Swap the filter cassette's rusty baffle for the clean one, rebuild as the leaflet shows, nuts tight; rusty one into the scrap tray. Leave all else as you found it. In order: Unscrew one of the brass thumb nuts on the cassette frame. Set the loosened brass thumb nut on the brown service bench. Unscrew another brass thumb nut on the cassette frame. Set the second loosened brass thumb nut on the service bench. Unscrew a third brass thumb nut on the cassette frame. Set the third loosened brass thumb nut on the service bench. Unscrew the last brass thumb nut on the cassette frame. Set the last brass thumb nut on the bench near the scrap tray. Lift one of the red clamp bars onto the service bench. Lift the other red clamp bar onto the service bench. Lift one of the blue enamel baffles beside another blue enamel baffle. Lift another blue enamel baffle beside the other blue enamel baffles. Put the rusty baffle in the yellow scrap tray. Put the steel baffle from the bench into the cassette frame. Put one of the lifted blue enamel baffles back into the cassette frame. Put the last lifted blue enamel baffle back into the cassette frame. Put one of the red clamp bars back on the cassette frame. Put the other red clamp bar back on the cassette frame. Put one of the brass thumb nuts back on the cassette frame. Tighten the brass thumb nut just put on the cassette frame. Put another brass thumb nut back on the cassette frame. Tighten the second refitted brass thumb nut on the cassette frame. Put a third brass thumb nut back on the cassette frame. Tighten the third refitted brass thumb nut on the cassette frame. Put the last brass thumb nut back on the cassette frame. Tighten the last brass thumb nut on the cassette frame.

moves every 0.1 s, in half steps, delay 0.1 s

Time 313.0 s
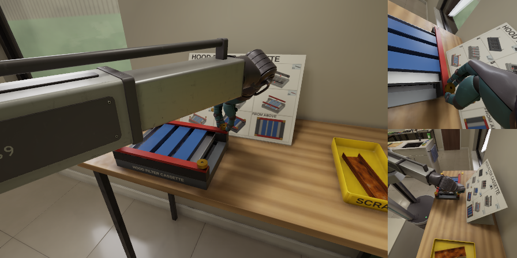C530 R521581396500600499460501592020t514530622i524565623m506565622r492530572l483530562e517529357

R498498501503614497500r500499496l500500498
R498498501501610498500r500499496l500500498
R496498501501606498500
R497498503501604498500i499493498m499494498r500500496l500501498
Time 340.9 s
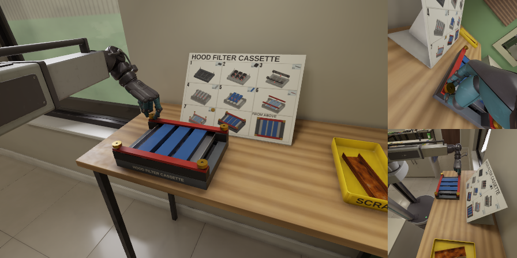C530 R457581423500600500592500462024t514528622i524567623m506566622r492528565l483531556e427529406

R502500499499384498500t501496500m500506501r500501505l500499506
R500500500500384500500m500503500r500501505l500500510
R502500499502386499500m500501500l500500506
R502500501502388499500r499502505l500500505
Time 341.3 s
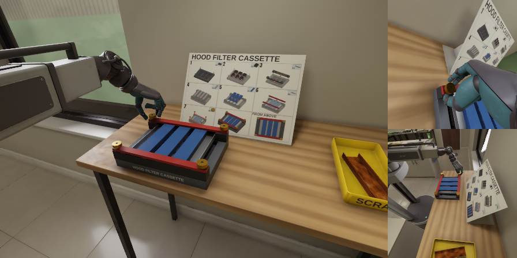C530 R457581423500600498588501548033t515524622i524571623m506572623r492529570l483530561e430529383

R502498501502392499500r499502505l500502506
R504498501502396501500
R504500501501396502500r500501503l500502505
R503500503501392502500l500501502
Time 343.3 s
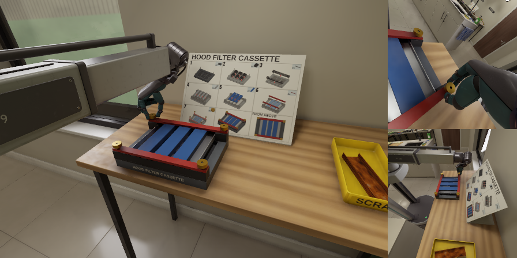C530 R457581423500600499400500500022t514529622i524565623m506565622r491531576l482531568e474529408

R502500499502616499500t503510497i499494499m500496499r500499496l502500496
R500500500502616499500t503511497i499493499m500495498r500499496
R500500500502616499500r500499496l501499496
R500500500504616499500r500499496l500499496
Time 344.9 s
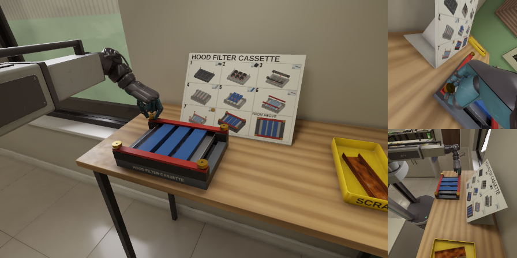C530 R457581423500600501595501470021t515529622i524564623m506565622r492529565l483531556e426529399

R501500502498608501500t503509497i499495499m500497499r500500499l500500501
R501498502496566501500t501503499i500499500m500499500l500500501
R501498502496514501500t500499500i500501500m500501500r499500500l501500500
R501498502498454501500r499500500l501500500
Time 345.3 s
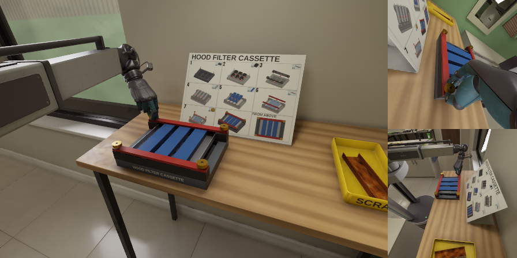C530 R457581423500600500561500421022t514528622i524564623m506565623r492529565l483531556e433529418

R500500500500408500500t500499500i500501500m500501500r500500499
R500500500500388500500t500499500i500501500m500501500r501500500
R500498500499384498500t500497500i500503500m500503500
R500498500499384498500t500496500i499507500m500506500r500500503l500499504
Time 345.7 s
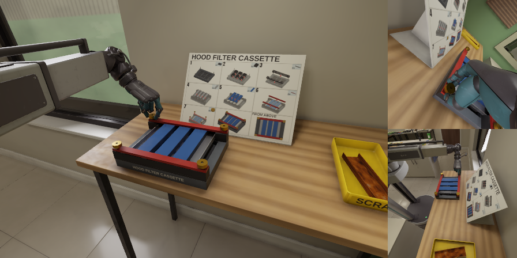C530 R457581423499600500597501476025t514527622i524566623m506567623r492529565l483531556e427529405

R500500500499384498500i499506500m500505500r499501506l499500509
R502500499502382499500i500503499m500502500l499500507
R502500499502384499500l500500507
R502498499502388499500t501500500r500501503l500501507
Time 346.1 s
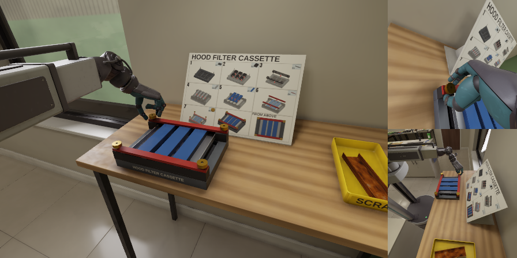C530 R457581423499600499580501561034t514524622i524572623m506572623r492530571l482531563e431529382

R504498501502394499500r500501503
R504500501502396499500r500501503l500502504
R505500503500396500500r499501503l500501502
R503500503501392502500l500501502
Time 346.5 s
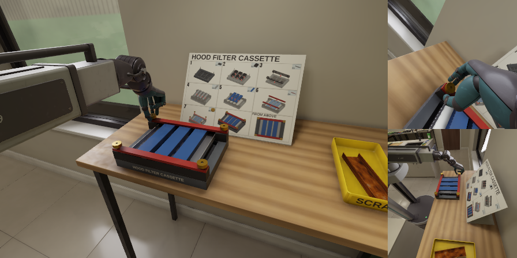C530 R457581423501600499511501599033t515523622i524572623m506571623r492531576l482532569e446529372

R501500504501386502500r500500502
R501500504501384502500r500500501
R501500504499384502500
R501500502499382502500
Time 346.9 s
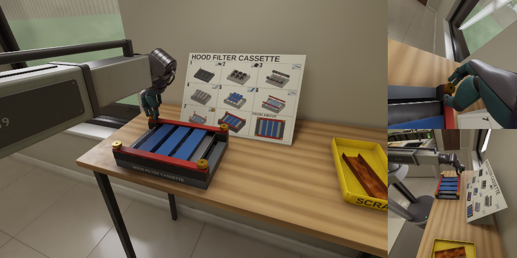C530 R457581423501600500431501573033t515523622i524572623m506571623r491531578l482532570e465529381

R501500502498384501500i500502500
R501500502496384501500t500504500i500498500m500497500
R499500502496384501500t500505500i500494500m500496500
R499498502496414501500i500490500m500496500
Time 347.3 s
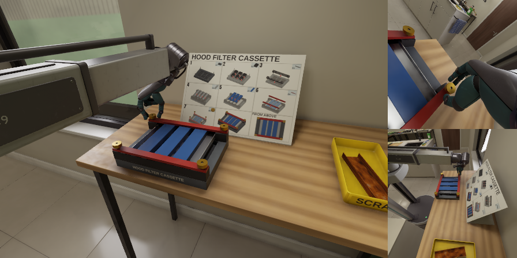C530 R457581423501600501400501493031t515525622i524572623m506570623r491531578l482532570e474529403

R499498502496462501500t500504500i500493500m500496500
Rt500504500m500496500
Rt500499500i499501500m500496500
Rt500503499i499498500m500500499
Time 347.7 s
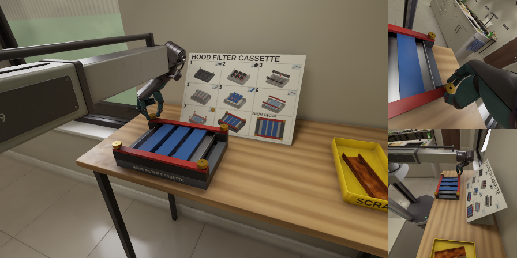C530 R457581423500600500406500466022t515528622i525566623m506565623r491531578l482532570e472529414

R502500501500530500500t500508497i499495499m500499499r500499497l501500498
R502502501502578499500t500507498r500499496l502499496
R502500499502606501500t501505499r500499496
R501498498502614501500t502505499m500498499r500499496l502499496
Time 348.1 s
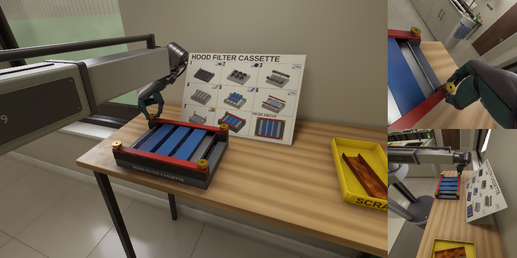C530 R457581424501600500400501494021t514530621i524565623m506565622r491531576l482532568e474529407

R502500499502616501500t503507498i499495499m500497499r500499496l501499496
R500500500502616501500t503508498i499494499r500499496
R499498498502618499500t504509497m500496499r500499496l501500496
R499498498502618499500t504510497i499493498r500499496l501500497
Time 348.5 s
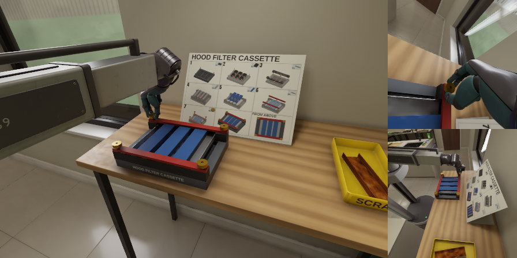C530 R458581423500600499439501580020t514530621i524565623m506564622r492529572l483530563e468529385

R500498500504614499500r500499496l501500497
R498498501504608499500i498492498r500499496l500500497
R496498501502604499500m499496499r500500496
R496498501502604499500
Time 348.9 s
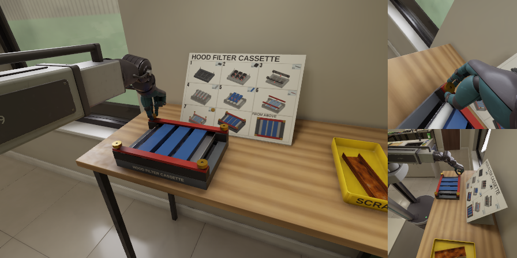C530 R458582423499600499521501598020t515530621i524565623m507564622r492528568l483530558e450529373

R497498503501606498500r500500497l500501499
R497498503501610498500
R499498502501614498500
R499498502499616498500r500501497l501500500
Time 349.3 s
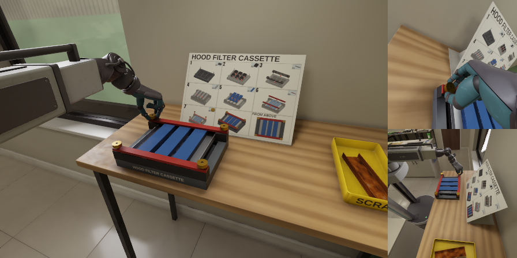C530 R458582423499600500586501551020t514530621i524565623m506564622r492528565l483531557e433529379

R499498504499616498500
R499498504500616500500
R499498504498616501500
R501498504498616501500
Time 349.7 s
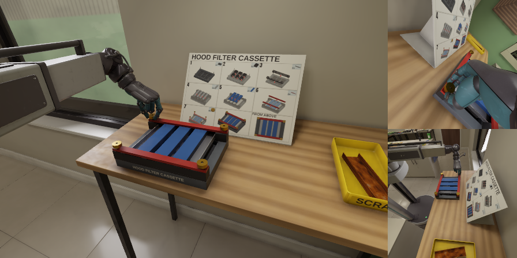C530 R457582423499600502594501466020t515530621i524565623m506564622r492529564l483531556e426529401

R501498504498602501500t502506498i499495499m500498499r500500499
R501498504496558501500t501502500i500499500m500499500r500500499
R502498501498502501500t500499500i500501500m500501500r499500500l500500501
R502498499498444501500r499500500l499500500
